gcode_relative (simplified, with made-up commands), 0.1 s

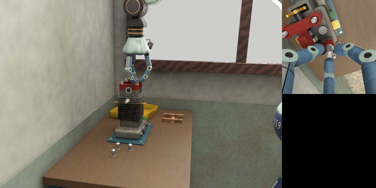R 562 -138 233, -1 -1 -100, -44 90 0, 19, tips 0 -18 147, 15 9 146, -15 9 147. Base. Camera 520 792 411, 2 -97 -25, -100 -3 1

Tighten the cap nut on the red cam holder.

G91 G1 X0.0 Y0.0 Z0.0 A0.0 B0.0 C0.0 S9.5
